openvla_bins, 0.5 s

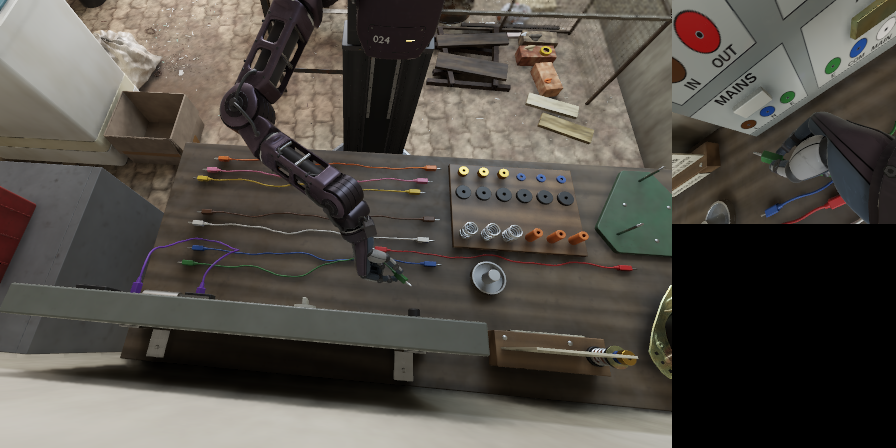R 120 101 641, 88 37 30, -46 82 34, 1, tips 13 30 105, 14 49 106, 6 37 53, -9 36 48, -18 36 43. Base. Camera 739, -3 -36 -93

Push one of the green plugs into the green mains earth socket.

105 136 142 184 206 172 0 128 128 128 128 128 128 128 128 128 128 128 128 128 128 128 128 128 128
